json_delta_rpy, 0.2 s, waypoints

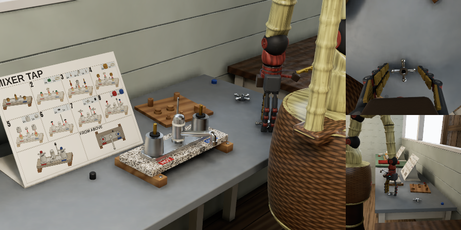R 397 -116 20, 0 0 -100, 79 -61 0, 88. Base. Camera -808 1242 810, 72 -57 -40, -60 -80 4

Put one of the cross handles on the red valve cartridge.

{"arm": {"position": {"x": 0.0, "y": 0.2, "z": 0.6}, "grip": 0.36}, "base": {"forward": 0.0, "left": 0.2, "turn_left": 0.0}}
